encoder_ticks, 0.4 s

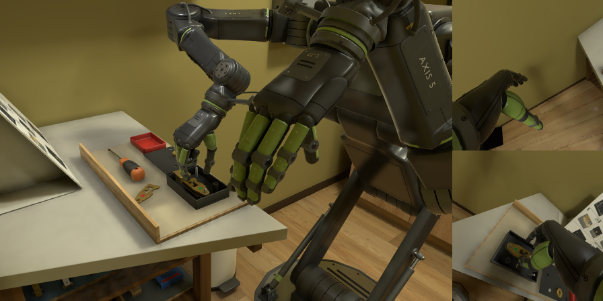R joints 92 40 -108 123 -136 74 -86, 452 -115 65, -1 0 -100, 100 0 -1, 22, tips 15 21 124, 15 72 125, 7 43 74, -10 40 66, -21 39 60. L joints 64 22 -18 98 31 -116 22, 558 225 265, 0 0 -100, -100 0 0, 96, tips 15 12 123, 21 -106 124, 4 -106 125, -13 -107 122, -28 -104 102. Torso joints 396. Base. Camera 833 482 470, -55 -71 -44, -80 60 2
3097,2506,822,3449,504,2893,1066,22,15,21,124,15,72,125,7,43,74,-10,40,66,-21,39,60,2771,2301,1840,3163,2398,733,2300,96,15,12,123,21,-106,124,4,-106,125,-13,-107,122,-28,-104,102,396,0,0,2048

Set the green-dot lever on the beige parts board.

3057,2497,801,3434,447,2884,1088,22,15,21,124,15,73,125,7,43,74,-10,40,67,-21,39,59,2771,2301,1840,3164,2398,733,2300,96,15,12,123,21,-106,124,4,-106,125,-13,-107,122,-28,-104,102,396,0,0,2048
